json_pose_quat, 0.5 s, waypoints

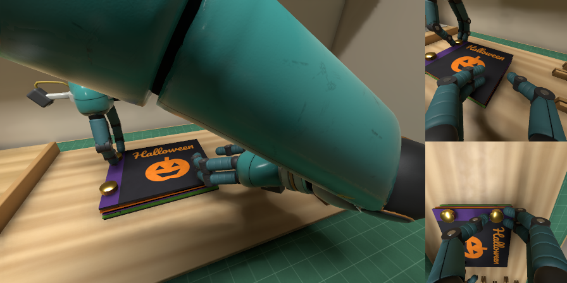R 529 66 55, -1 0 -100, 100 7 -1, 24, tips 0 -21 145, 12 21 147, -12 20 147. L 450 -114 55, 83 43 -37, 45 -89 -1, 38, tips 0 28 146, 12 -27 147, -12 -27 147. Base. Head -19 30. Camera 193 -29 246, 82 -28 -50, -32 -95 0
{"right": {"position": [0.529, 0.066, 0.055], "rotation": [0.003, -0.682, -0.731, 0.003], "gripper": 0.024, "thumb": [0.000, -0.021, 0.145], "index": [0.012, 0.021, 0.147], "middle": [-0.012, 0.020, 0.147]}, "left": {"position": [0.450, -0.114, 0.055], "rotation": [0.136, -0.804, -0.189, -0.547], "gripper": 0.038, "thumb": [0.000, 0.028, 0.146], "index": [0.012, -0.027, 0.147], "middle": [-0.012, -0.027, 0.147]}, "base": [0.000, 0.000, 0.000], "head": [-0.324, 0.525]}

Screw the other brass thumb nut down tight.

{"right": {"position": [0.529, 0.067, 0.052], "rotation": [0.002, -0.683, -0.730, 0.004], "gripper": 0.017, "thumb": [0.000, -0.020, 0.145], "index": [0.012, 0.012, 0.147], "middle": [-0.012, 0.018, 0.146]}, "left": {"position": [0.449, -0.114, 0.051], "rotation": [0.134, -0.807, -0.188, -0.543], "gripper": 0.039, "middle": [-0.012, -0.029, 0.147]}}
